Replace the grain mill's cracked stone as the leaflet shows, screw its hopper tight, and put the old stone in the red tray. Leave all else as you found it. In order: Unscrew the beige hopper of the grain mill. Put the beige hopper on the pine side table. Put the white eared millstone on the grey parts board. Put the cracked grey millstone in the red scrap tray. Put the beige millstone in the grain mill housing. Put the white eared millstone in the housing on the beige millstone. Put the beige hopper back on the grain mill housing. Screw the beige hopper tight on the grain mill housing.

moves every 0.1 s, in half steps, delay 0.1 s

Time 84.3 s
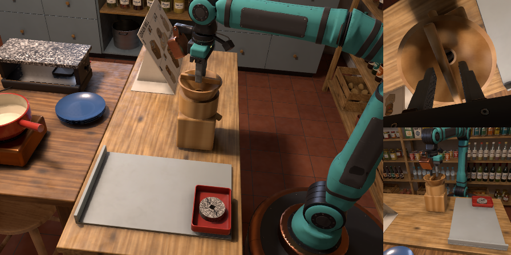C540 R519651495500600500472500404034

R502508499
hold
hold
hold
R502498500500500500466
hold
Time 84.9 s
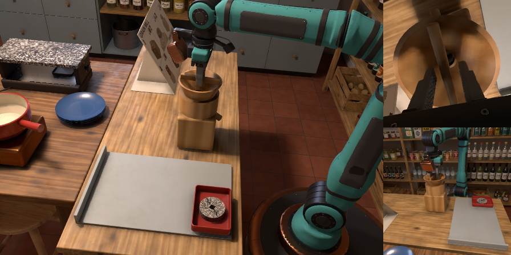C540 R519653495500600500479500402034

hold
hold
R502498498500512500500
R502498498500532500500
R502498498500566500500
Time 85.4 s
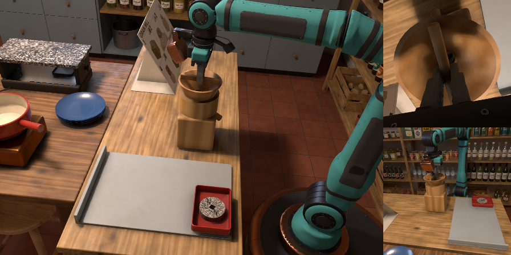C540 R519653495500600500478500402012

R501498498500600500500
R501498497500626500500
R501498497500640500500
R502498499500644500500
R501498498500642500500
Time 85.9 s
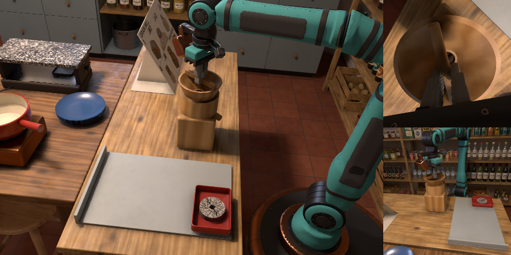C540 R519654495500600500424500435012

R501498498500626500500
R501498498500600500500
R502498498500566500500
R502498498500538500500
hold
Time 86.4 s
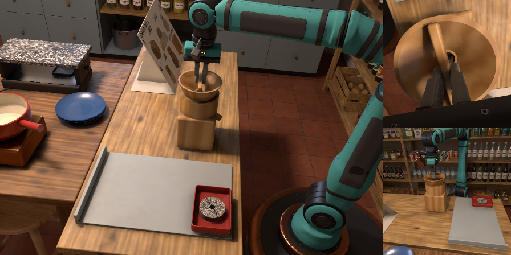C540 R519654495500600500400500508012

hold
hold
hold
R502498498500506500540
R502498498500506500540
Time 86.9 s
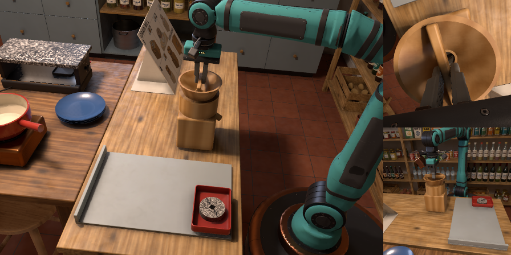C540 R519654495500600500401500513014

R502498498500504500538
hold
R502498500
hold
R502494500
R502478500
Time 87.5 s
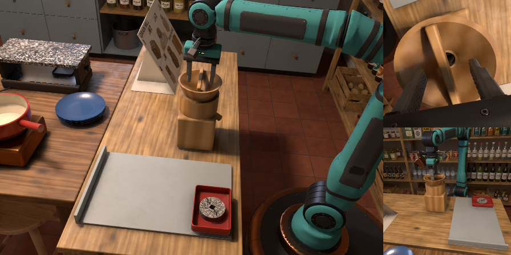C540 R519654495500600500401500515062

R502456500501500504500
R508428497506500513500
R513406494512500526500
R521406491519500542500
R527414490523500553500
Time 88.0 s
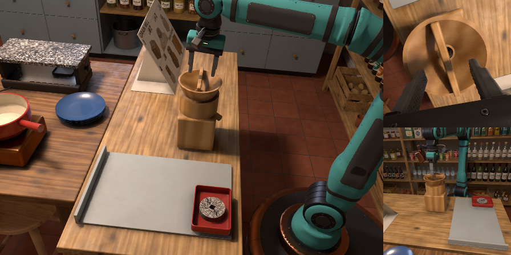C540 R520643495493600503402492515062

R528430487526500561500
R528440488525500561500
R525452490522500553500
R519466491516500542500
R512480496
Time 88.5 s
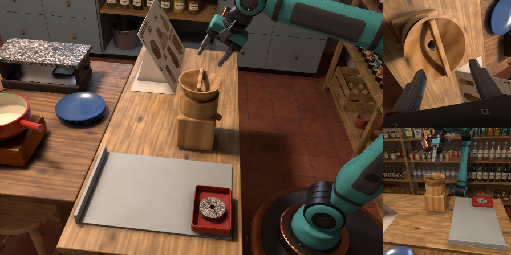C540 R525630493457588518412455511062

R506490497506500513500
hold
hold
hold
hold
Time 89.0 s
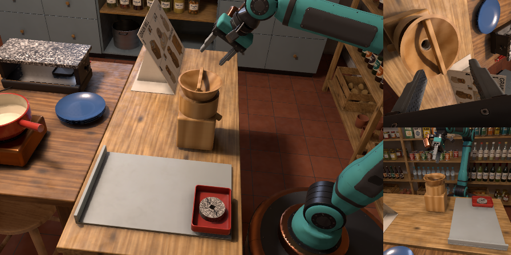C540 R526629492450584521416447509062

hold
hold
hold
hold
hold
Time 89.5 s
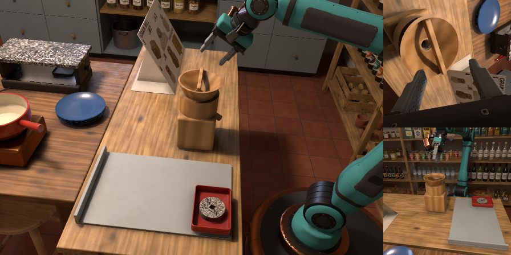C540 R526629492450584521416447509062

hold
hold
hold
hold
hold
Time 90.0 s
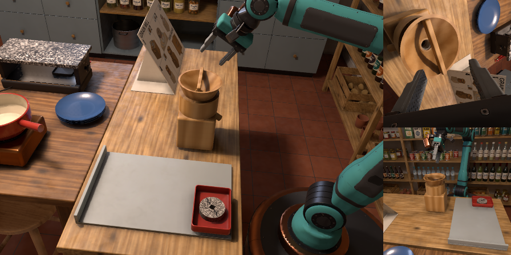C540 R526629492450584521416447509062

done
